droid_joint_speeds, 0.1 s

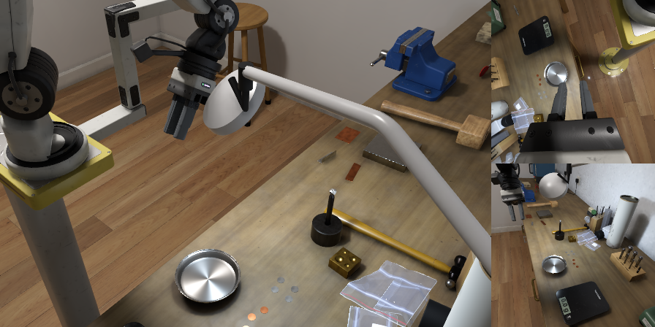R joints -53 3 134 -24 74 -10, 300 130 231, 5 -60 -80, -97 17 -18, 20. Camera 790 -283 669, -50 60 -63, 76 64 1

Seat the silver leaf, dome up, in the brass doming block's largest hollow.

[-0.32, 0.64, -0.54, -0.45, -0.12, -0.41, 0.71]
